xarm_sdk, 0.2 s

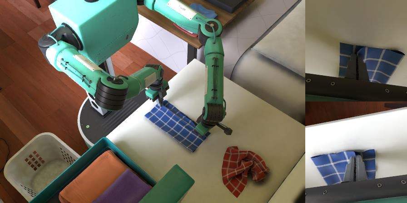R 411 2 785, 17 -2 -99, 0 100 -2, 2. L 665 5 783, -18 -3 -98, -1 -100 3, 2. Base. Camera 1048 -603 2059, -43 38 -82, 73 69 -7
right.set_servo_cartesian([411.2, 2.2, 784.8, -178.6, 9.7, -179.9])
right.set_gripper_position(15)
left.set_servo_cartesian([664.7, 4.7, 783.0, 178.0, 10.6, -1.0])
left.set_gripper_position(15)
base.move(0.0, 0.0, 0.0)

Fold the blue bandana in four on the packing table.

right.set_servo_cartesian([407.7, -0.5, 783.5, -185.2, 9.5, -181.0])
right.set_gripper_position(0)
left.set_servo_cartesian([666.6, 3.5, 782.3, 184.7, 9.9, 0.3])
left.set_gripper_position(0)
